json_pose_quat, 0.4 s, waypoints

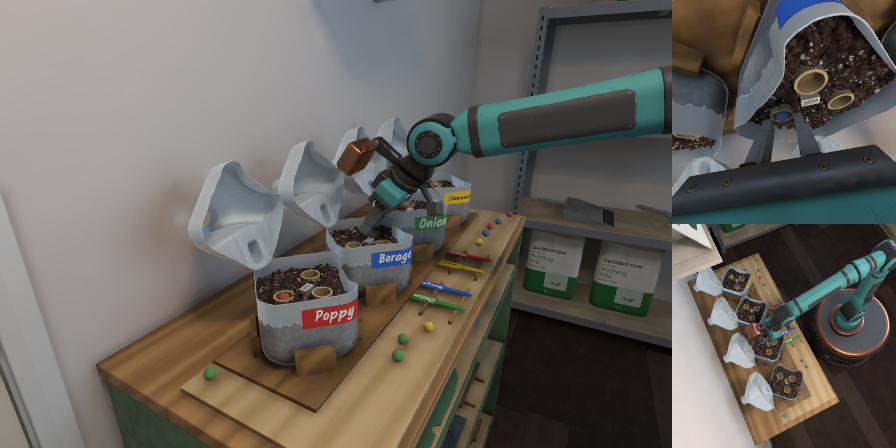R 688 240 133, 54 18 -82, -32 95 0, 29. Camera 124 787 436, 73 -59 -36, -64 -77 -2
{"arm": {"position": [0.688, 0.240, 0.133], "rotation": [0.296, -0.155, 0.941, 0.049], "gripper": 0.029}}

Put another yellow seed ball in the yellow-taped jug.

{"arm": {"position": [0.682, 0.241, 0.144]}}
